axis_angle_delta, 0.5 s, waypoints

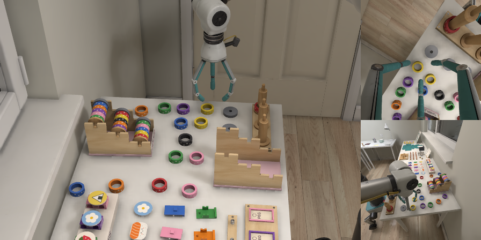R 419 -459 70, -1 1 -100, 17 99 0, 66, tips 0 -40 200, 34 20 199, -34 19 199. Base. Camera 712 891 1115, -10 -76 -64, -99 15 -2

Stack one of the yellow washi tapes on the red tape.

position: 1.9 -0.6 -4.3; rotation: -0.08 -0.05 -1.00 4.5; gripper: 6.6; thumb: 0.0 0.0 0.0; index: 0.0 0.0 0.0; middle: -0.1 0.0 0.0
base: 0.0 0.0 0.0
